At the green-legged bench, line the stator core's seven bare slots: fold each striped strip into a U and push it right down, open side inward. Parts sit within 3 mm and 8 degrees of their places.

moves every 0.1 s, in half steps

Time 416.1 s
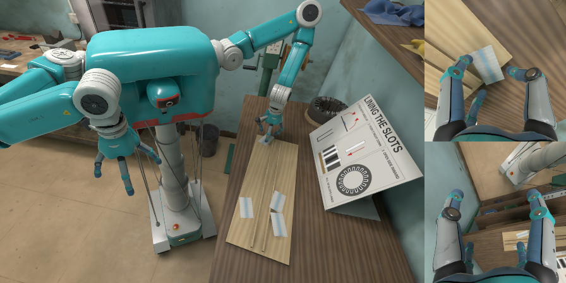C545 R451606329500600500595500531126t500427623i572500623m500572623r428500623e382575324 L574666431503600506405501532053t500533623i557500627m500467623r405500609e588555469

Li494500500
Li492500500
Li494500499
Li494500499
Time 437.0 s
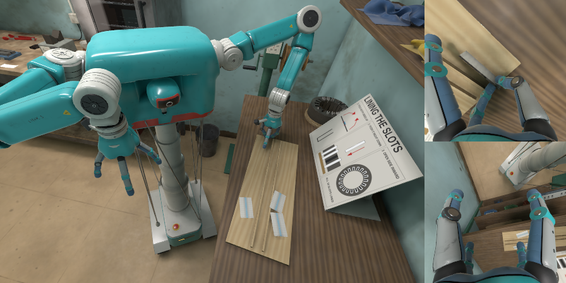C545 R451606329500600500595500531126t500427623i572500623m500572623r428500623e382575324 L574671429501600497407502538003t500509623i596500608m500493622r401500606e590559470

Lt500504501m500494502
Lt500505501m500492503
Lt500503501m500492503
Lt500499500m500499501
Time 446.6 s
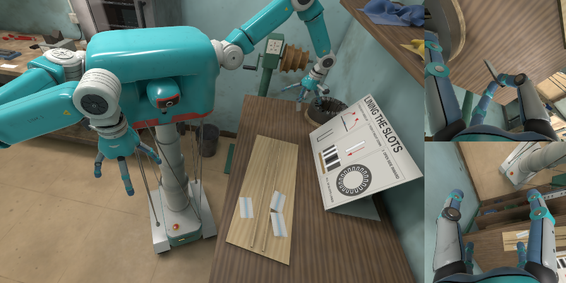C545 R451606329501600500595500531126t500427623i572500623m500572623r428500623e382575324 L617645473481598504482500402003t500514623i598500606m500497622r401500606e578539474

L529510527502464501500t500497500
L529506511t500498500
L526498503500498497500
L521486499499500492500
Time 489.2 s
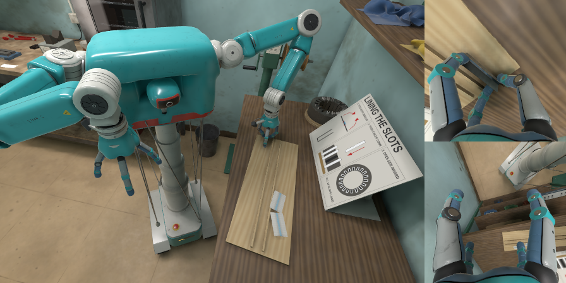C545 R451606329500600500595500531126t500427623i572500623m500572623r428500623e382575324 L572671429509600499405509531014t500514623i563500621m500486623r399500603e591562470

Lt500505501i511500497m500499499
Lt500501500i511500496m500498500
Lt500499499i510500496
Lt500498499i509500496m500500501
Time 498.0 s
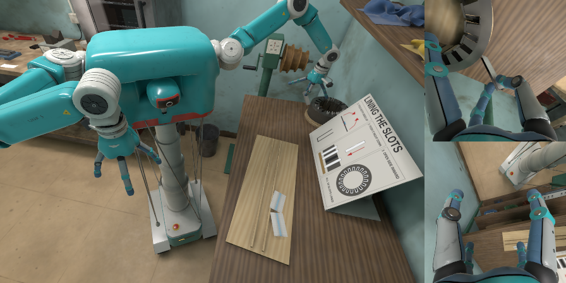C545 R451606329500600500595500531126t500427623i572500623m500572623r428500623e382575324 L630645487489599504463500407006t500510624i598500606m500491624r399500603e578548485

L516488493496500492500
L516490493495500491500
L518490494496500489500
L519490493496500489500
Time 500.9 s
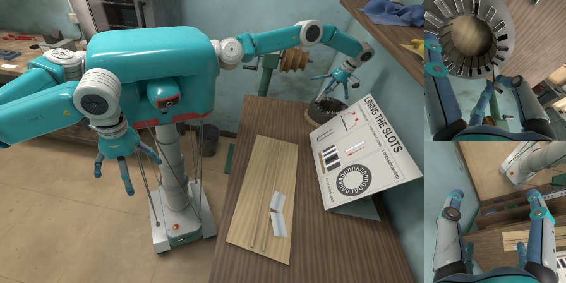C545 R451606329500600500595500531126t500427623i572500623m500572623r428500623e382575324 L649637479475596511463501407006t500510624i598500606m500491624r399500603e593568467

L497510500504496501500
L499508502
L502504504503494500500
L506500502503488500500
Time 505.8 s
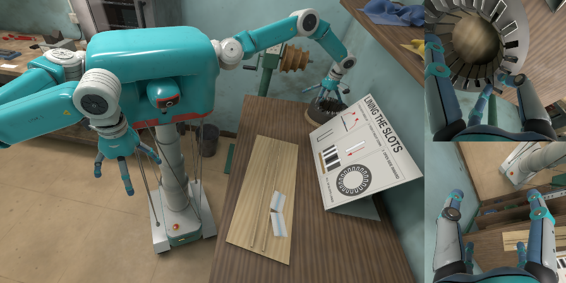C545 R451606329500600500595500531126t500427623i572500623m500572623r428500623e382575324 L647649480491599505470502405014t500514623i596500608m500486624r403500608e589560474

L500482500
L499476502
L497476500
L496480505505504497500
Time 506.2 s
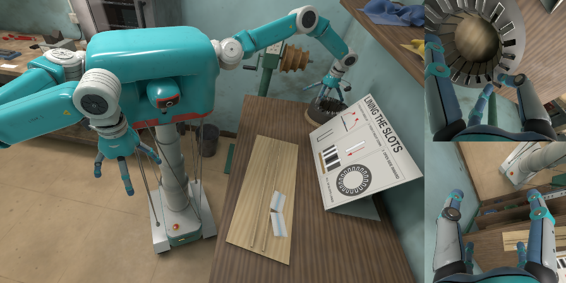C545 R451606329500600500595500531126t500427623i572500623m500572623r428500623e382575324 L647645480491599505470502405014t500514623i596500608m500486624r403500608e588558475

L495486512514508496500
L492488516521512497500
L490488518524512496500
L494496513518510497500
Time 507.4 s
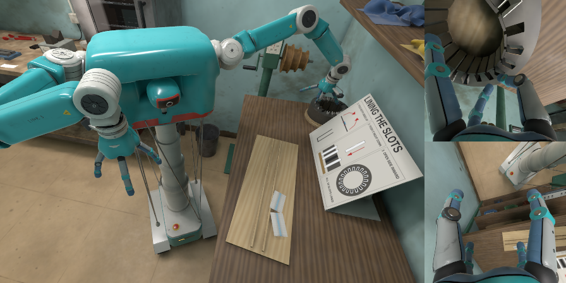C545 R451606329500600500595500531126t500427623i572500623m500572623r428500623e382575324 L646651484496597523461520410013t500513623i596500608m500486624r403500608e588558475

L499506502
L499506502
hold
L499498502t500504502
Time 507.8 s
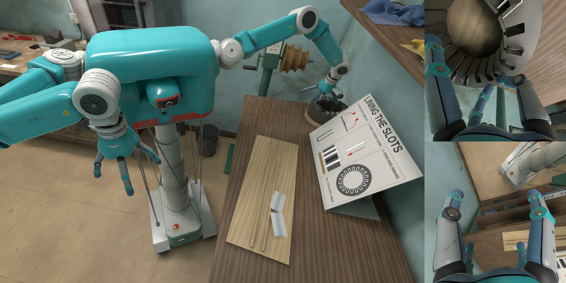C545 R451606329501600500595500531126t500427623i572500623m500572623r428500623e382575324 L646652484496597523461519410011t500511622i596500608m500486624r403500608e588559475

L500486503t500505502
L508480496505500497500t500505502
L519480487513502487500t500502501
L524490481518502484500t500499500
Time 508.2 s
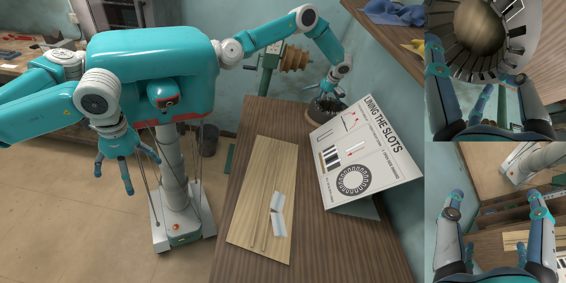C545 R451606329500600500595500531126t500427623i572500623m500572623r428500623e382575324 L647649483498597525462523410016t500516624i596500608m500486624r403500608e587557475

L522504479521502481500
L516516484520502483500
L506520492514502486500
L500516500508502491500
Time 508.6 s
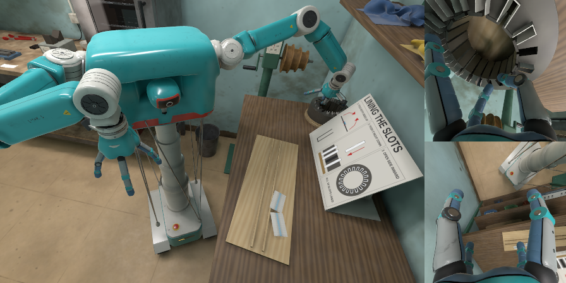C545 R451606329500600500595500531126t500427623i572500623m500572623r428500623e382575324 L651651480511591539465540416015t500515624i596500608m500486624r403500608e589559473

hold
L499500502501500498500
hold
hold
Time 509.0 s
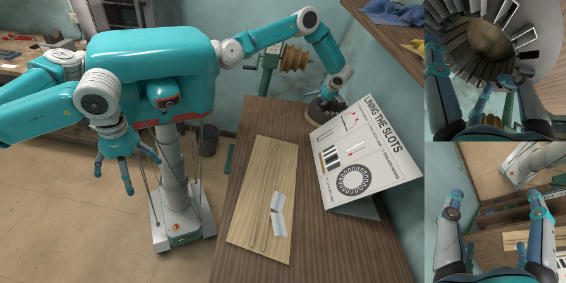C545 R451606329500600500595500531126t500427623i572500623m500572623r428500623e382575324 L651653480514590541465544417015t500514624i596500608m500486624r403500608e589560473

hold
L495496503
L488494505500498500500
L488494505
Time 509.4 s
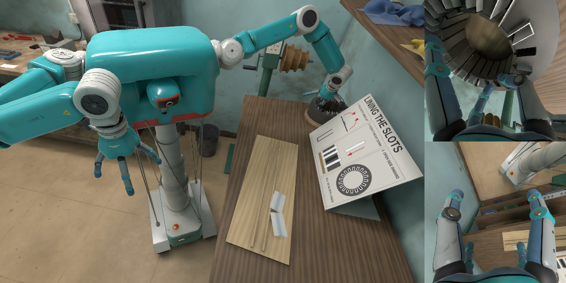C545 R451606329500600500595500531126t500427623i572500623m500572623r428500623e382575324 L650652480513590542466544417015t500514623i596500608m500486624r403500608e589559473

L493496505
L496498505
L496498505
L498496506
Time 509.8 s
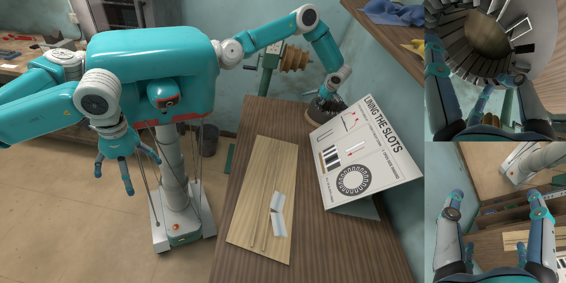C545 R451606329500600500595500531126t500427623i572500623m500572623r428500623e382575324 L649652481513590542466544417014t500514623i596500608m500486624r403500608e588558474

L496498507
L498498509
hold
L498498506
Lt500499499
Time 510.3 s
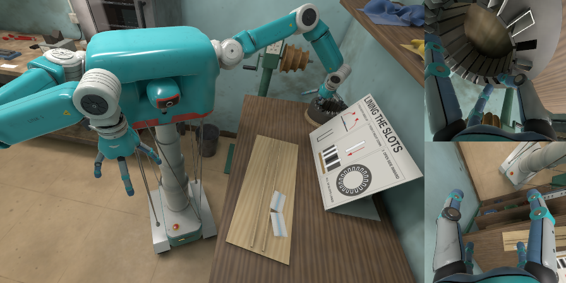C545 R451607329500600500595500531126t500427623i572500623m500572623r428500623e382575324 L649652482513590542466543417015t500515624i596500608m500486624r403500608e588558474

hold
hold
L497498500
L497498497
L498498496
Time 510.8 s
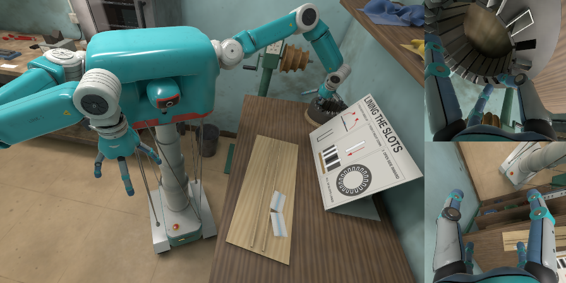C545 R451606329500600500595500531126t500427623i572500623m500572623r428500623e382575324 L649652482513590542466544417014t500514623i596500608m500486624r403500608e588557474

L498498496t500499500
L498500493t500499500
L499498494
L502498494
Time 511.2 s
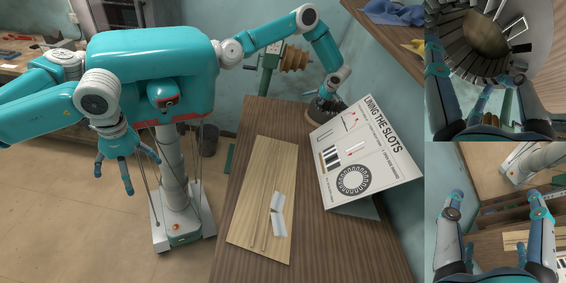C545 R451606329500600500595500531126t500427623i572500623m500572623r428500623e382575324 L648652481513590542466544417013t500513623i596500608m500486624r403500608e588558474

L507494495
L508482496t500501501
L507470501499500502500
L505460509490498509500t500501500
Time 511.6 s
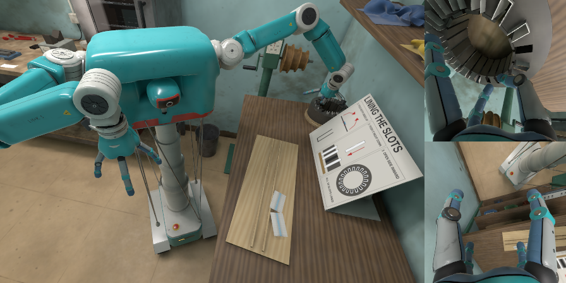C545 R451606329500600500595500531126t500427623i572500623m500572623r428500623e382575324 L650649480513590541466543417014t500514623i596500608m500486624r403500608e588557474

L503456515479496519500
L503454518474496522500
L503458515475498521500
L502472510484500513500
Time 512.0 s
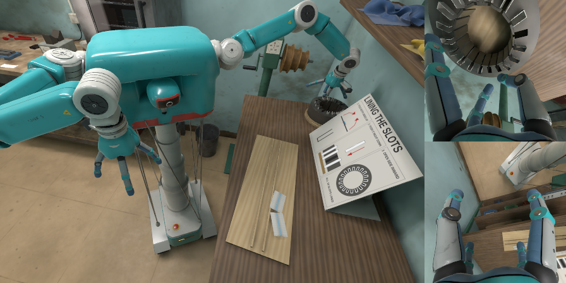C545 R451606329500600500595500531126t500427623i572500623m500572623r428500623e382575324 L650640482498597526463523410014t500514623i596500608m500486624r403500608e587556476

L500488503493500505500
hold
hold
hold
L501518498508502494500
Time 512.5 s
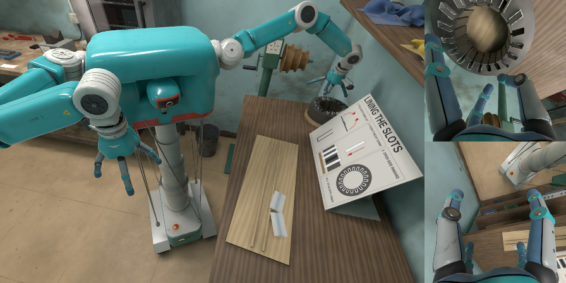C545 R451606329500600500595500531126t500427623i572500623m500572623r428500623e382575324 L650639483496597523462520409014t500514623i596500608m500486624r403500608e587556476

L504536493516502487500
L503544490520502483500
L501544493521504481500
L497540495517504483500
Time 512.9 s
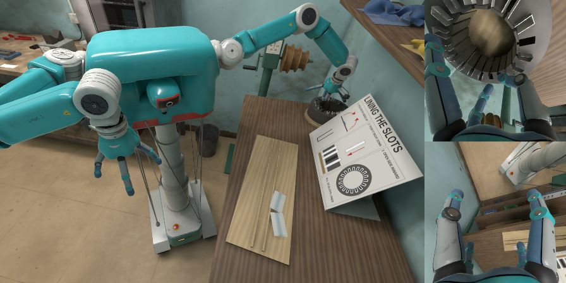C545 R451606329500600500595500531126t500427623i572500623m500572623r428500623e382575324 L651648481508593536464536414014t500514623i596500608m500486624r403500608e588558474

L496530499513504487500
L493516502
L492504504
L492496506
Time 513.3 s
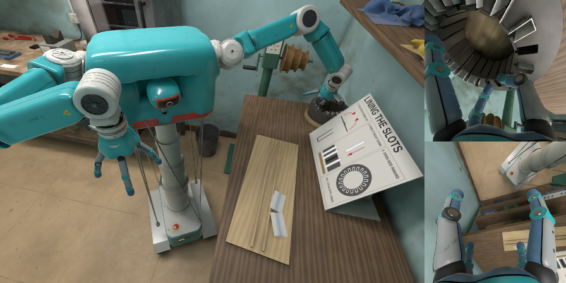C545 R451606329500600500595500531126t500427623i572500623m500572623r428500623e382575324 L650653481513590541465543417014t500514623i596500608m500486624r403500608e588558474

L493496505
L495498503
hold
hold
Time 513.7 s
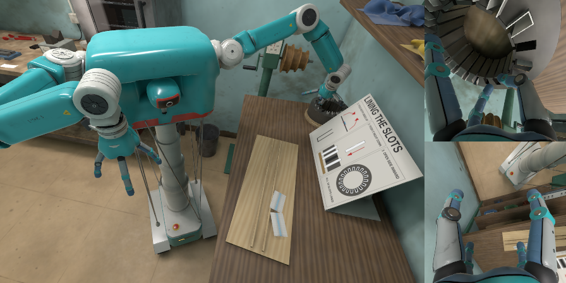C545 R451606329500600500595500531126t500427623i572500623m500572623r428500623e382575324 L649652482513590541465543417014t500514623i596500608m500486624r403500608e588558474

hold
hold
L497498503501498498500
L498498506
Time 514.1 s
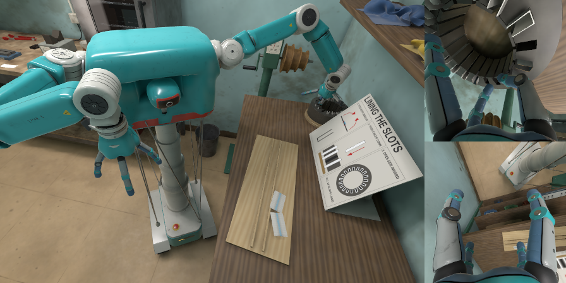C545 R451606329500600500595500531126t500427623i572500623m500572623r428500623e382575324 L649652482514590541465543417014t500514623i596500608m500486624r403500608e588558474

L499498507500498500500t500500501
L499498507
hold
L499498504
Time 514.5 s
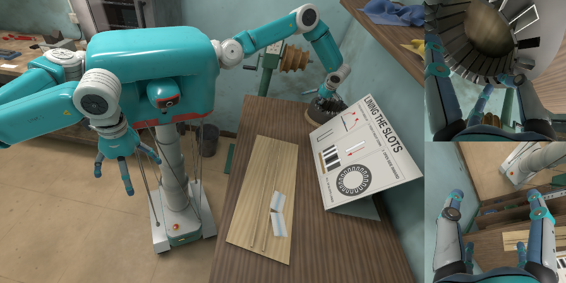C545 R451606329500600500595500531126t500427623i572500623m500572623r428500623e382575324 L649652483513590541466543417014t500514624i596500608m500486624r403500608e588558474

hold
hold
Lt500499499
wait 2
L499498502
L497498500
L497498497
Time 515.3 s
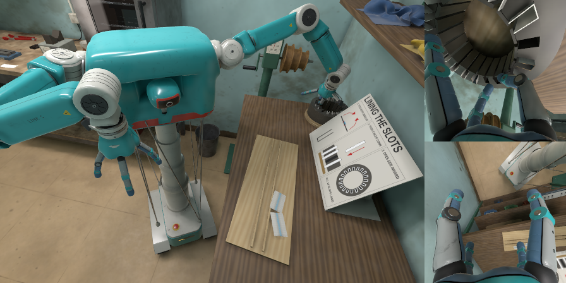C545 R451606329500600500595500531126t500427623i572500623m500572623r428500623e382575324 L649652483513590542466544417014t500514623i596500608m500486624r403500608e588558474

L498498496
L497496495
L498496493
L499496494
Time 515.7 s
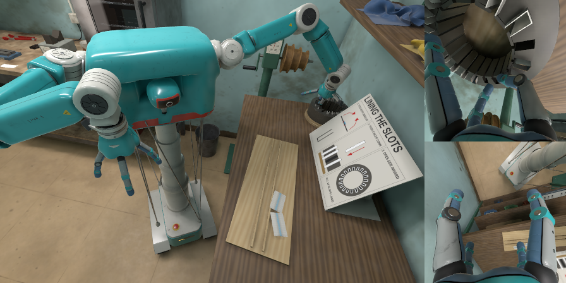C545 R451606329500600500595500531126t500427623i572500623m500572623r428500623e382575324 L649652482513590542466544417014t500513623i596500608m500486624r403500608e588557474

L499498494
L503498497
L507494498
L508482499t500501500
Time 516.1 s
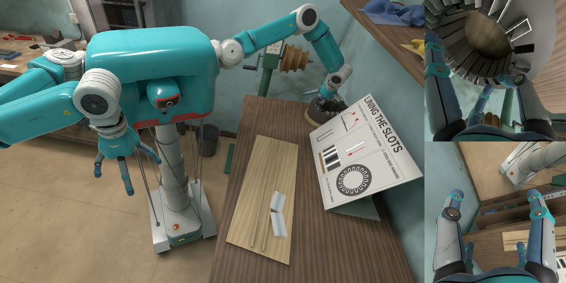C545 R451606329500600500595500531126t500427623i572500623m500572623r428500623e382575324 L649651480513590542466543417013t500513623i596500608m500486624r403500608e588558474

L507470501499500502500
L504460508490498509500
L503456513479496519500e491496514
L503454515474496522500
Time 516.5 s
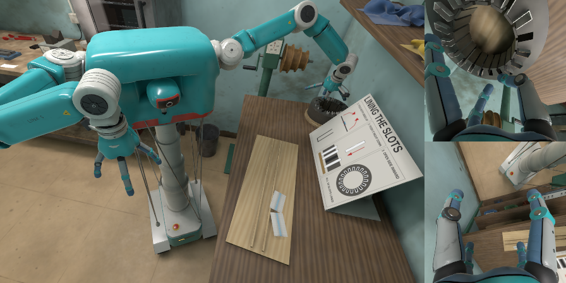C545 R451607329500600500595500531126t500427623i572500623m500572623r428500623e382575324 L650643482504595532464531412014t500514623i596500608m500486624r403500608e587556476

L503458513475498521500
L501472508484500513500
hold
hold
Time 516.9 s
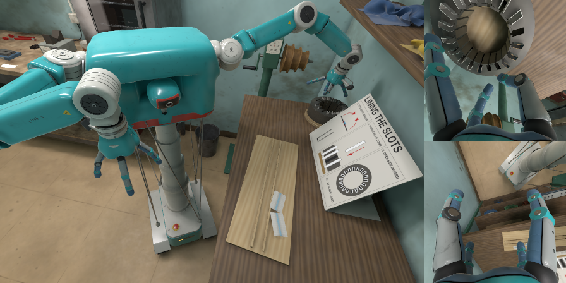C545 R451606329500600500595500531126t500427623i572500623m500572623r428500623e382575324 L650639483496597523462520410014t500514623i596500608m500486624r403500608e586556476

hold
hold
L485488477499506502500t500499500
L471476450497514500500
L460468433496520499500
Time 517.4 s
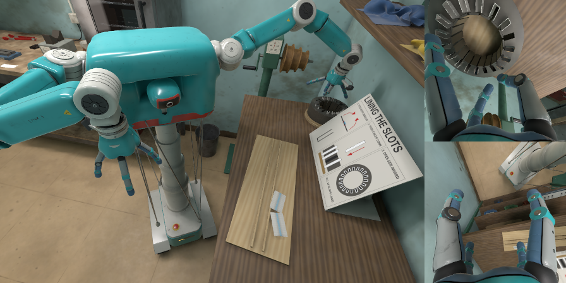C545 R451606329500600500595500531126t500427623i572500623m500572623r428500623e382575324 L647637477497598522458519411014t500513623i596500608m500486624r403500608e584554478

L455466423496524499500
L453468416497526500500
L449472414497526500500
L448476413496526502500
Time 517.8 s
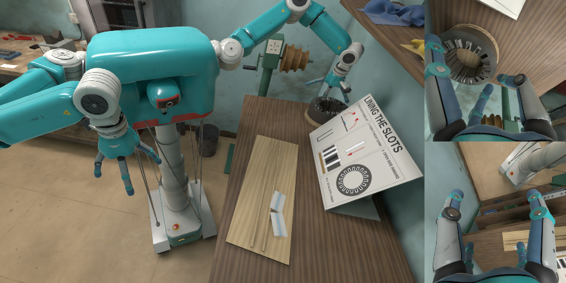C545 R451606329500600500595500531126t500427623i572500623m500572623r428500623e382575324 L639631462501598520444518419013t500513623i596500608m500486624r403500608e579548482

L446482411496526502500e496498507
L448486410496526502500
L448488410494526501500
L446492411496526502500
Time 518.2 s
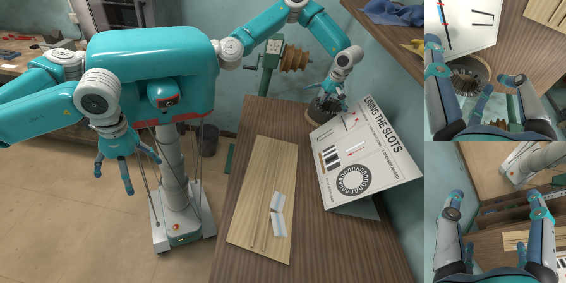C545 R451606329500600500595500531126t500427623i572500623m500572623r428500623e382575324 L627628443504598517429515431013t500513623i596500608m500486624r403500608e579548482

L446492411496526502500
L448492410496526502500
L449494411496526502500
L448496410495526503500
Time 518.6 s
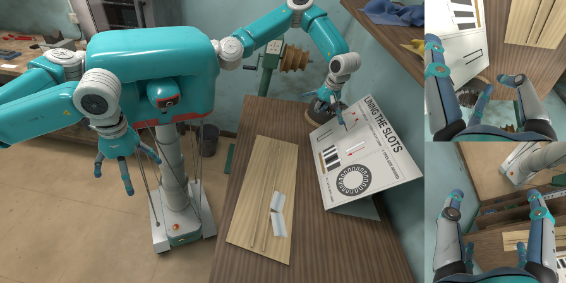C545 R451606329500600500595500531126t500427623i572500623m500572623r428500623e382575324 L616626423507599514417513446013t500513623i596500608m500486624r403500608e584551477

L446496411496526505500
L446496411497526503500
L449498411496526502500
L449498411496526502500
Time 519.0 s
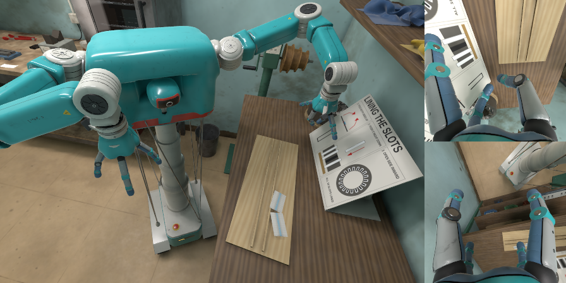C545 R451606329500600500595500531126t500427623i572500623m500572623r428500623e382575324 L603626401507599509407510466013t500513623i596500608m500486624r403500608e590557466

L446500411497526503500
L448504410497528503500
L449506411496528502500
L448510413496526502500e509534417
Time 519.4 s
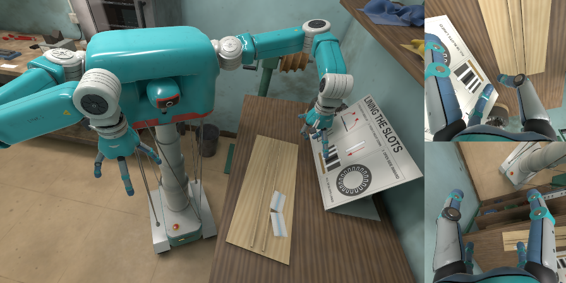C545 R451606329500600500595500531126t500427623i572500623m500572623r428500623e382575324 L592627381507600506401507485013t500513623i596500608m500486624r403500608e595566450

L447514414497526503500e503532414
L448518413497526503500e498534412
L449526414497526503500e490532411
L451534418497526503500e485536415
